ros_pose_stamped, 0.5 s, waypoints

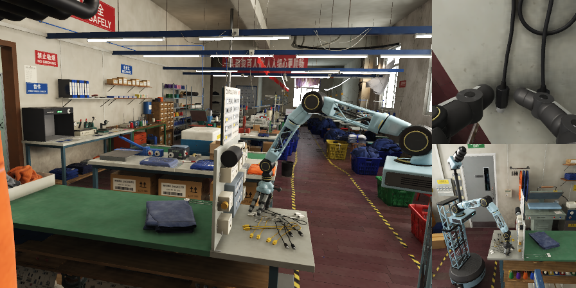R 804 -102 25, 4 -10 -99, 15 98 -9, 22, tips 0 -24 176, 30 123 158, 0 22 178, -30 123 158. Base. Camera 139 1655 702, 50 -85 -15, -86 -51 3
pose: {position: {x: 0.8038, y: -0.1023, z: 0.0251}, orientation: {x: 0.074, y: 0.996, z: -0.047, w: 0.021}}
gripper: {position: 0.0220}
thumb: {thumb_x: 0.0000, thumb_y: -0.0236, thumb_z: 0.1760}
index: {index_x: 0.0303, index_y: 0.1235, index_z: 0.1581}
middle: {middle_x: 0.0000, middle_y: 0.0216, middle_z: 0.1778}
ring: {ring_x: -0.0303, ring_y: 0.1235, ring_z: 0.1581}
base: {forward: 0.0000, left: 0.0000, turn_left: 0.000}

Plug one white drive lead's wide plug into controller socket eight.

pose: {position: {x: 0.8029, y: -0.1023, z: 0.0202}, orientation: {x: 0.074, y: 0.996, z: -0.047, w: 0.021}}
gripper: {position: 0.0170}
thumb: {thumb_x: 0.0000, thumb_y: -0.0201, thumb_z: 0.1760}
index: {index_x: 0.0303, index_y: 0.1246, index_z: 0.1570}
middle: {middle_x: 0.0000, middle_y: 0.0184, middle_z: 0.1783}
ring: {ring_x: -0.0303, ring_y: 0.1246, ring_z: 0.1570}
